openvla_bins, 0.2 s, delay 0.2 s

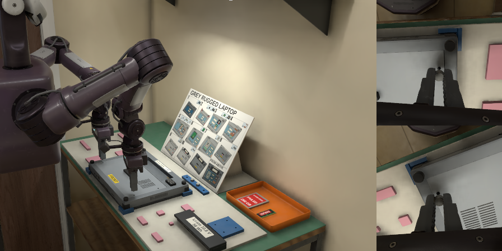R -179 198 1430, -1 93 36, -28 -35 89, 11. L -327 111 1653, -1 93 36, -40 -34 85, 11. Base. Camera 1564, 1 -93 -36

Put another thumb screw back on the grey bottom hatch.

128 133 130 128 128 128 0 128 132 130 129 129 127 0 128 128 128
